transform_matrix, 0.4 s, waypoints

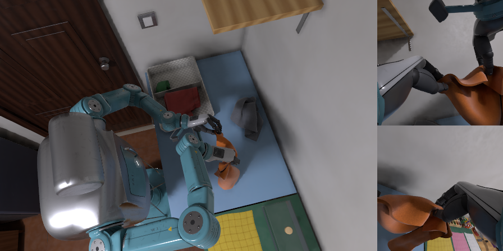R 520 -87 1126, 27 -15 -95, 82 -48 31, 4, tips 15 36 124, 22 53 126, 4 58 125. L 523 49 1112, 63 -60 -49, -69 -14 -71, 0, tips 16 -36 126, 22 -50 126, 6 -51 126. Base. Camera 358 -256 2044, 5 37 -93, 95 -32 -7
right matrix: 0.507 0.820 0.266 0.520 0.862 -0.484 -0.151 -0.087 0.005 0.306 -0.952 1.126; gripper: 0.004; thumb: 0.015 0.036 0.124; index: 0.022 0.053 0.126; middle: 0.004 0.058 0.125
left matrix: -0.361 -0.692 0.625 0.523 -0.786 -0.136 -0.604 0.049 0.503 -0.709 -0.495 1.112; gripper: 0.000; thumb: 0.016 -0.036 0.126; index: 0.022 -0.050 0.126; middle: 0.006 -0.051 0.126
base: 0.000 0.000 0.000

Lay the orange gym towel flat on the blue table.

right matrix: 0.507 0.820 0.266 0.520 0.862 -0.484 -0.152 -0.086 0.005 0.306 -0.952 1.138; gripper: 0.056; thumb: 0.015 0.012 0.124; index: 0.021 0.082 0.125; middle: 0.004 0.082 0.125
left matrix: -0.361 -0.692 0.625 0.523 -0.786 -0.135 -0.604 0.049 0.502 -0.709 -0.495 1.112; thumb: 0.018 -0.067 0.112; index: 0.019 -0.030 0.116; middle: 0.005 -0.040 0.120
